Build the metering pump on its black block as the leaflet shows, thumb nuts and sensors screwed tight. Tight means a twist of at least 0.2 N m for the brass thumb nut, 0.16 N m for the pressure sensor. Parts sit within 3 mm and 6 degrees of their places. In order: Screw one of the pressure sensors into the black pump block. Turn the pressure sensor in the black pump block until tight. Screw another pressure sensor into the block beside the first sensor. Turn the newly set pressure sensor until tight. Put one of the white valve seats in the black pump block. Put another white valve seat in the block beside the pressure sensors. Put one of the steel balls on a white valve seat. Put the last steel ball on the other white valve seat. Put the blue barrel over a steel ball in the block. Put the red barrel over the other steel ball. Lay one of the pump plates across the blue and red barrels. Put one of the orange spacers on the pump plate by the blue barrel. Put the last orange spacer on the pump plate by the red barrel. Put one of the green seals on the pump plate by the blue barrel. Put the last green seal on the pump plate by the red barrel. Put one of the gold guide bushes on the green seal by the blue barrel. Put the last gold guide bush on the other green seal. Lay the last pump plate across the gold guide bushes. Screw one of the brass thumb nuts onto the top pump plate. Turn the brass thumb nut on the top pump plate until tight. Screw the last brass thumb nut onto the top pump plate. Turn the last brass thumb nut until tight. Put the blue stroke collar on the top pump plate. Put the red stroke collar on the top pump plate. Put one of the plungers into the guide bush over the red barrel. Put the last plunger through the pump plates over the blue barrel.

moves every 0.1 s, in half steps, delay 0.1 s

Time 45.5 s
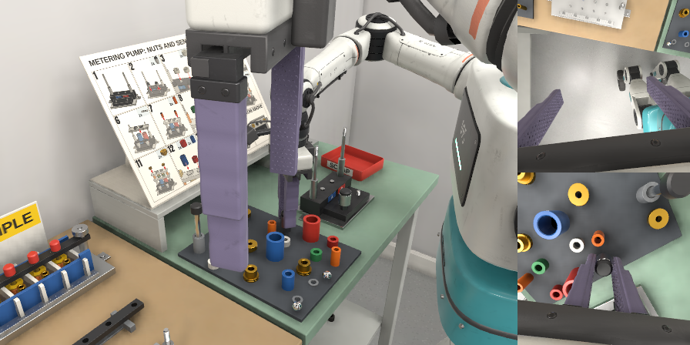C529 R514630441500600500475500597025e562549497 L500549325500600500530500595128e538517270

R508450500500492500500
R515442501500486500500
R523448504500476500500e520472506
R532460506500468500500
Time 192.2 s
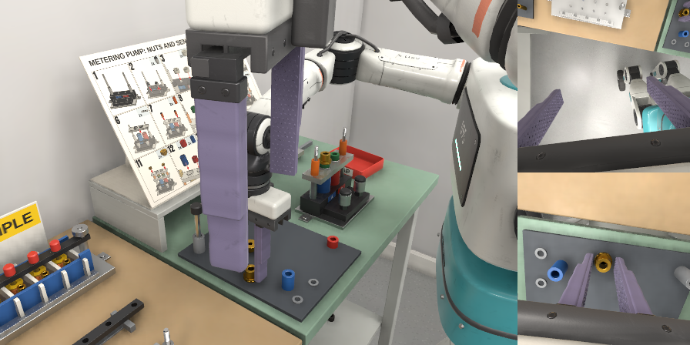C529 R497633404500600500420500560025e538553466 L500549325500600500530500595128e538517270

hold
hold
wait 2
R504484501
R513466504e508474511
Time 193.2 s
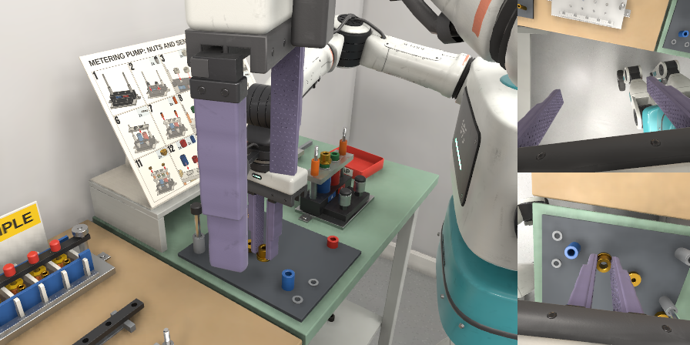C529 R506621409499600500420499560020e543544474 L500549325500600500530500595128e538517270

R577446553
R574450559
R572454566
R569458572
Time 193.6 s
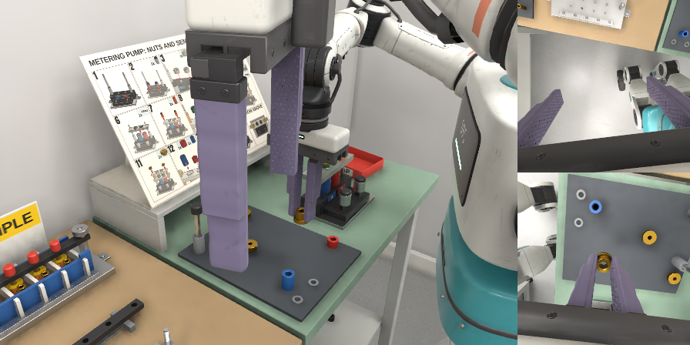C529 R523609422499600500420499560020e557538489 L500549325500600500530500595128e538517270

R562462580
R555464587e588498565
R548468593e593504560
R539472598e594516553
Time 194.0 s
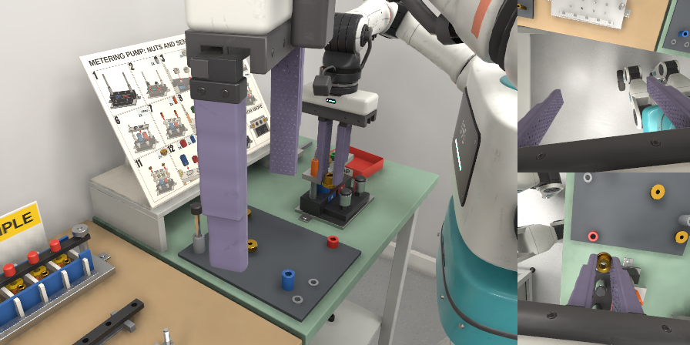C529 R536601440499600500420500560020e577538504 L500549325500600500530500595128e538517270

R530478602e592524548
R522484604e589528538
R513492601
R508500594
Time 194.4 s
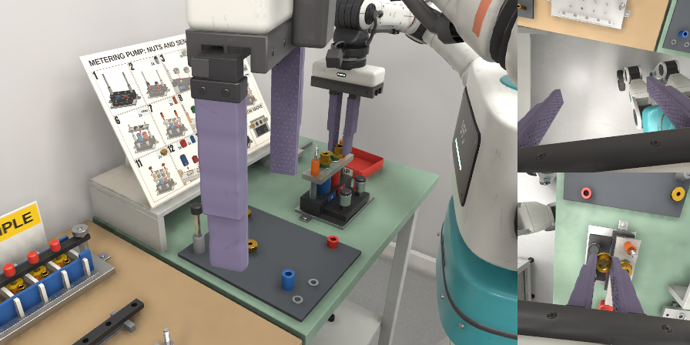C529 R542598462500600499420500560020e597545512 L500549325500600500530500595128e538517270

R503510579
R499520561
R497524537
R497522519
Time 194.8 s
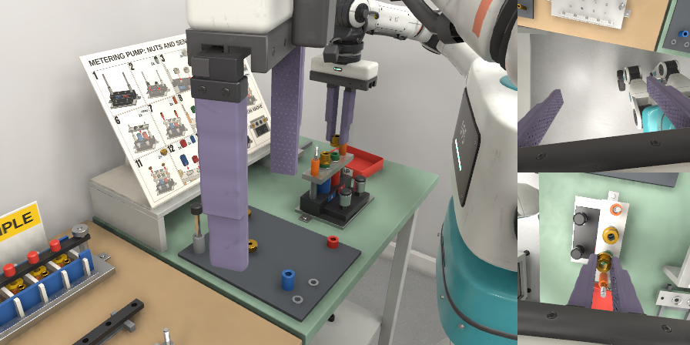C529 R542602475500600500420500560020e605550514 L500549325500600500530500595128e538517270

R499512506
hold
R500500500
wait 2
R500504502
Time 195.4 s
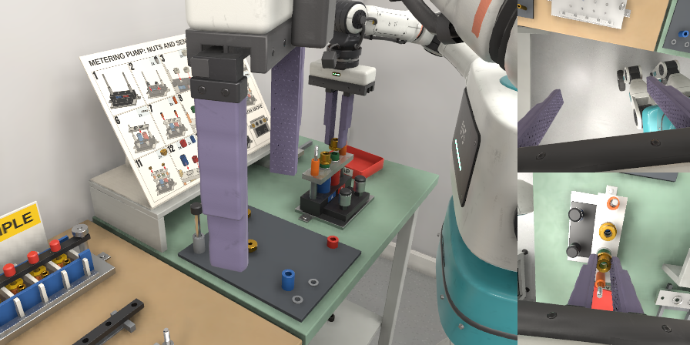C529 R542603476500600500420500560020e605551514 L500549325500600500530500595128e538517270

R500510502
R500512500
R500510500
R500510500
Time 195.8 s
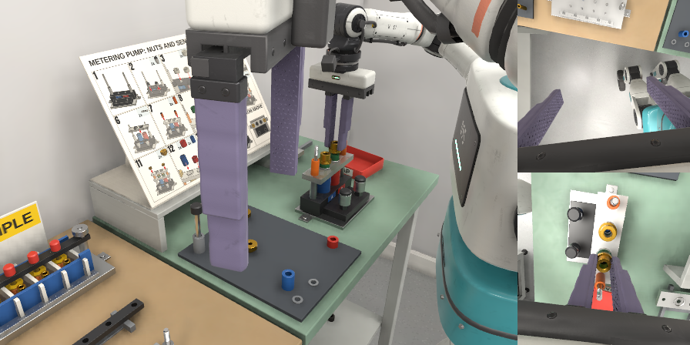C529 R542605477500600500420500560020e606552514 L500549325500600500530500595128e538517270

R500512500
R500510500
R500506500
hold
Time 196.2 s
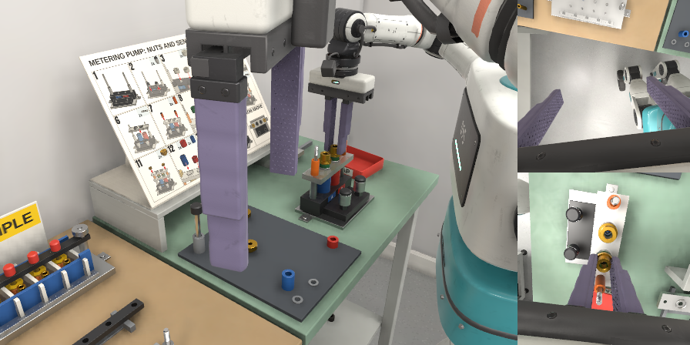C529 R542607477500600500420500560020e606552514 L500549325500600500530500595128e538517270

R500502500
hold
hold
R500502500500500500514
R500502500500500500513
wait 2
R500502500
